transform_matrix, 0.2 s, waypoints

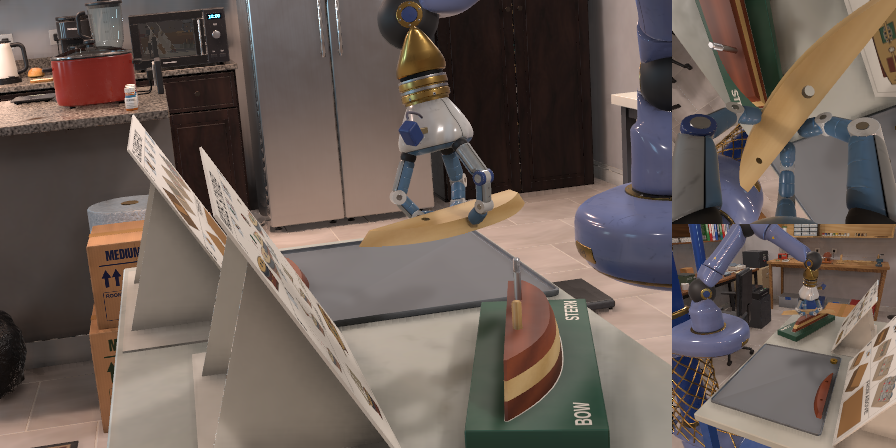R 464 222 150, -12 19 -97, 48 -85 -22, 38, tips 0 -35 139, 17 15 131, -17 15 131. Base. Camera 780 1428 441, -14 -97 -22, -98 16 -9
matrix: 0.867 0.484 -0.117 0.464 0.498 -0.846 0.192 0.222 -0.006 -0.225 -0.974 0.150; gripper: 0.038; thumb: 0.000 -0.035 0.139; index: 0.017 0.015 0.131; middle: -0.017 0.015 0.131
base: 0.000 0.000 0.000

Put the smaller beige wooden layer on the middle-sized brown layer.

matrix: 0.727 0.660 -0.190 0.459 0.687 -0.699 0.200 0.267 -0.001 -0.276 -0.961 0.149; gripper: 0.023; thumb: 0.000 -0.024 0.135; index: 0.015 0.009 0.129; middle: -0.016 0.009 0.129
